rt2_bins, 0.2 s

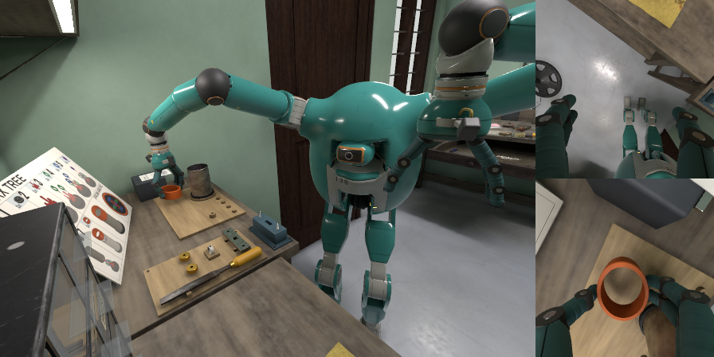R 335 -633 54, 0 0 -100, -100 1 0, 60, tips 0 -42 146, 12 35 147, -12 35 147. L 481 160 216, 0 0 -100, 0 -100 0, 126, tips 0 75 145, 12 -74 147, -12 -74 147. Base. Camera 939 65 415, -83 -40 -38, -41 91 -8

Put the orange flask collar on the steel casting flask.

0 127 129 154 128 128 128 139 128 127 128 128 129 128 128 128 127 128 128 128 128 128 128 0 128 128 128 128 128 128 128 128 128 128 128 128
